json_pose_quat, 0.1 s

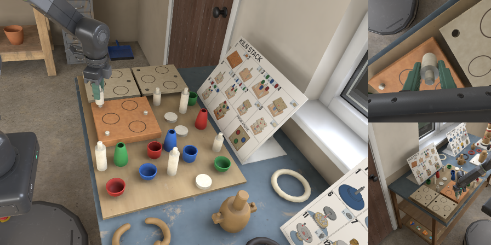R 374 230 102, 0 0 -100, 38 93 0, 29. Base. Camera 386 -615 724, 27 70 -66, 96 -25 13
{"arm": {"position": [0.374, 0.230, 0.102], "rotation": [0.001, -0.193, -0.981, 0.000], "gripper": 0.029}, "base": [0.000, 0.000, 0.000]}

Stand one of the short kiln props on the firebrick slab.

{"arm": {"position": [0.374, 0.230, 0.100], "gripper": 0.023}}
